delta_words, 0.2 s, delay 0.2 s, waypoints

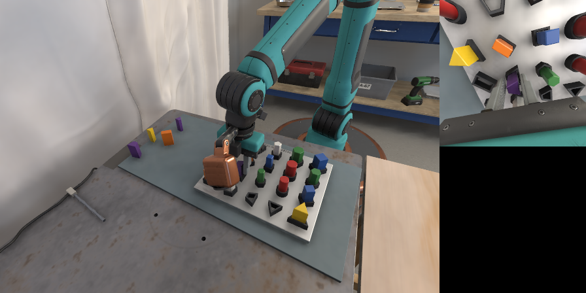R 31 453 431, 0 100 -1, 86 0 -52, 28. Camera 1244, -4 65 75, 100 6 0

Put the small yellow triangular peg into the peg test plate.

R left 13 up 41 away 9 tipaway 0
